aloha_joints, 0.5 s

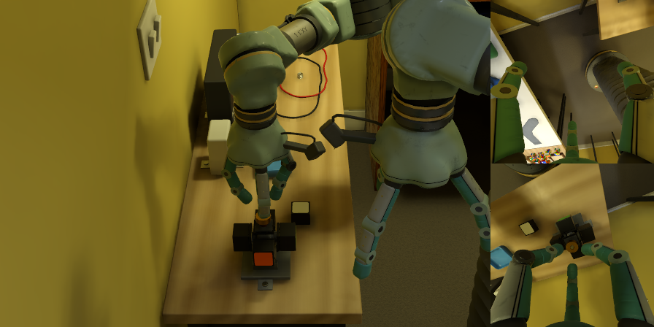R joints 80 8 -72 56 -149 122 161, 622 -63 138, 0 0 -100, 92 39 0, 33, tips 0 -24 147, 21 13 146, -21 13 146. L joints 111 41 -96 94 -114 119 -77, 512 230 305, 0 0 -100, 0 -100 0, 142, tips 0 82 147, 71 -41 147, -71 -41 147. Torso joints 354. Camera 783 786 862, -13 -79 -60, -97 21 -7
[1.945, 0.708, -1.679, 1.633, -1.989, 2.082, -1.351, 1.00, 0.000, 0.082, 0.147, 0.071, -0.041, 0.147, -0.071, -0.041, 0.147, 1.405, 0.140, -1.256, 0.978, -2.607, 2.125, 2.802, 0.23, 0.000, -0.024, 0.147, 0.021, 0.013, 0.146, -0.021, 0.013, 0.146, 0.354]

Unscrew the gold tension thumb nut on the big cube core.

[1.945, 0.708, -1.679, 1.632, -1.989, 2.082, -1.351, 1.00, 0.000, 0.082, 0.147, 0.071, -0.041, 0.147, -0.071, -0.041, 0.147, 1.371, 0.140, -1.248, 0.976, -2.618, 2.096, 2.832, 0.24, 0.000, -0.025, 0.147, 0.021, 0.013, 0.147, -0.021, 0.013, 0.146, 0.354]
